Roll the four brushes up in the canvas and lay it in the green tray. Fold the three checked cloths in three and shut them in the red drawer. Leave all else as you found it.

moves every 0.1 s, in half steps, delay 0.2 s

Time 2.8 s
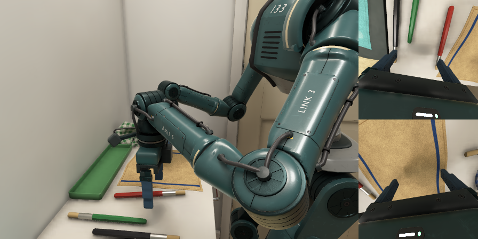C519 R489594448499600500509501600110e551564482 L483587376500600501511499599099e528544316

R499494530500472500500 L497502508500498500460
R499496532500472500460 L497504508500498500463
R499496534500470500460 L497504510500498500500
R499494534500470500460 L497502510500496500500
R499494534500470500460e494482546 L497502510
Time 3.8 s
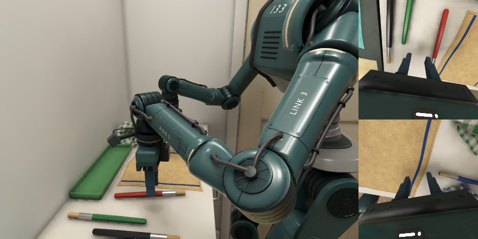C519 R488591464499600500457500590037e549558503 L481588381500600501506499600035e526546321

R499494534500470500500e498472540 L497504510498498500500
R499494534500470498500e503478532 L497504510
R499496532500470500500 L497502510500498500500
R499496534500470500500 L497502510500496502500
R499494534500470500500 L497502510500496502500
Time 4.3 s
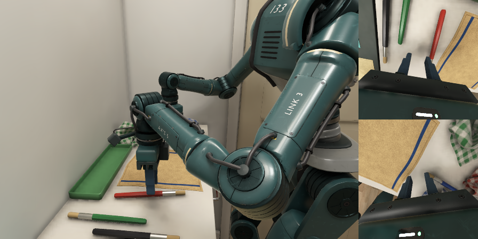C519 R488590473500600500433500574032e548549515 L480589383500600500504500600035e525547324

R499494534500470500500 L497504510
R499494534500470500500 L497504510500498500500
R499496532500470500500 L497504510500496500500
R499498534500470500500 L497504510
R501500534500470500500 L495506512500498500500
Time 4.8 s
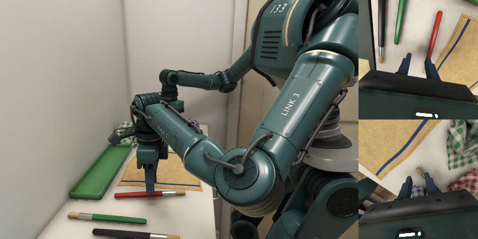C519 R488588483500600500414500552032e550544523 L480590386500600500501500600035e524548326

R501508536500470500500 L494512516500496500500
R500520538500470500500 L494520520500494500500
R502530538500472500500 L492528521500492500500
R508534545502476500500 L494528524500490500500
R512530543502482500500 L500522522500492502500
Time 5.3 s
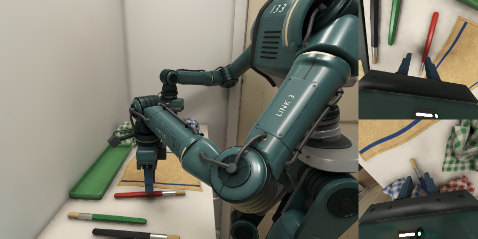C519 R488589490500600499404500527032e553540528 L478592389500600500498500600035e523550330

R506486497500504502500 L510484497500504502500 B500500500
R508490501
hold
R505502507500502500500
hold
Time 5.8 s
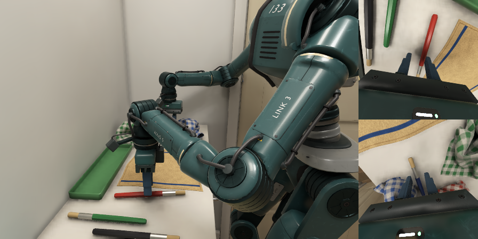C519 R487592492500600499401500515032e553540528 L477595391500600500495500600035e523550332

R502498498500500500500
R497498494
R491498491
R487500491
hold
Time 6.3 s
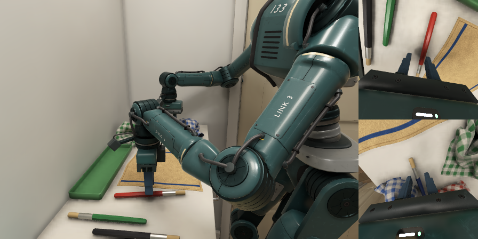C519 R486592491500600499401500516032e552540528 L478595392500600500495500600035e523550332

L500500500
hold
hold
hold
Re508526481
R500500498e514546463
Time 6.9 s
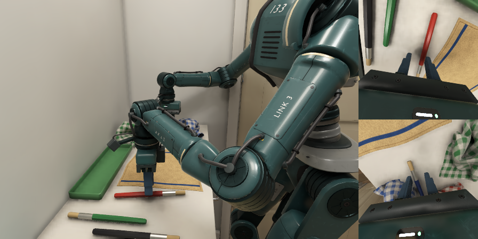C519 R485592490500600499401500516032e550541526 L477596391500600500495500600035e523550332

Re512548457
Re511546453
Re511544449
R502502498e509540447
Re506538442
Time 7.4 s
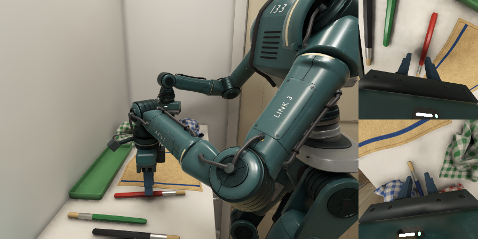C519 R485592490500600499401500516032e553551517 L477596391500600500495500600035e523550332

R502500498500500498500e503532448
Re501516470
hold
hold
hold
